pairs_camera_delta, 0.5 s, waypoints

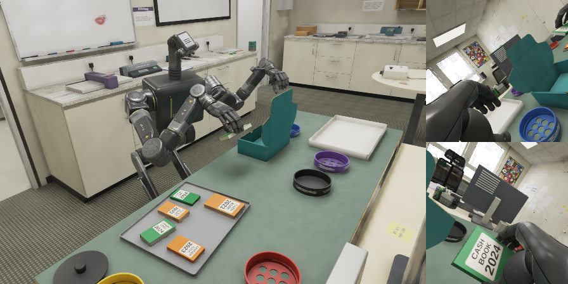R 86 -46 1164, 43 90 9, 47 -14 -87, 70, tips 15 5 125, 21 90 126, 4 91 125, -13 90 121, -27 85 110. L 367 -295 1619, 19 97 -14, -21 18 96, 45, tips 15 -17 124, 21 -77 125, 4 -77 125, -12 -78 122, -28 -80 109. Base. Camera 654, -3 -90 -43

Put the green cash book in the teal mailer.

R: position x=+2 y=+3 z=-3 rotation rx=+0.1 ry=+0.1 rz=+0.0 grip=-15 thumb thumb_x=+1 thumb_y=+22 thumb_z=-1 index index_x=+0 index_y=-13 index_z=+0 middle middle_x=+0 middle_y=-5 middle_z=+0 ring ring_x=+0 ring_y=-3 ring_z=+0 little little_x=-1 little_y=+3 little_z=-1 | L: position x=+2 y=+1 z=-2 rotation rx=+0.1 ry=-0.1 rz=+0.1 thumb thumb_x=+0 thumb_y=+0 thumb_z=+0 index index_x=+0 index_y=+0 index_z=+1 middle middle_x=+0 middle_y=+0 middle_z=+0 ring ring_x=+0 ring_y=+0 ring_z=+0 little little_x=+0 little_y=+0 little_z=+0 | base forward=-27 left=+3 turn_left=+3.5
